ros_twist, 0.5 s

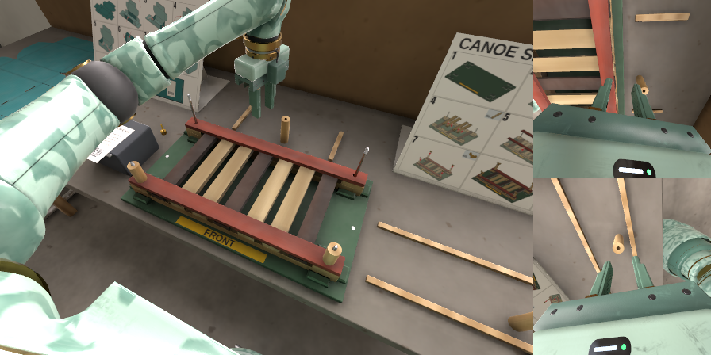R 392 -296 934, -1 1 -100, -100 2 1, 35. L 585 237 951, -2 0 -100, 97 -25 -2, 35. Base. Head 25 52. Camera 164 31 1294, 56 26 -79, 42 -91 0

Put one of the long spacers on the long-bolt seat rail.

right_twist: {linear: {x: 0.004, y: -0.024, z: -0.010}, angular: {x: 0.00, y: 0.00, z: 0.00}}
right_gripper: {position: 0.035}
left_twist: {linear: {x: 0.083, y: -0.063, z: -0.036}, angular: {x: 0.01, y: 0.01, z: 0.00}}
left_gripper: {position: 0.035}
cmd_vel: {linear: {x: 0.000, y: 0.000}, angular: {z: 0.000}}
head: {pan: 0.00, tilt: 0.00}
